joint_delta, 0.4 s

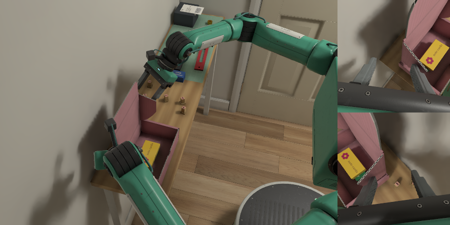R joints 86 29 -75 91 -105 66 1, 720 -26 181, 46 44 -77, 83 -53 19, 68. L joints 75 50 -56 90 -94 73 -28, 725 266 189, 45 -46 -77, -84 -50 -20, 68. Torso joints 496. Base. Camera 412 739 975, 19 -65 -74, -96 -28 0

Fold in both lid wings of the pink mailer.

R500478513450575494289501 L508470508453555528314501
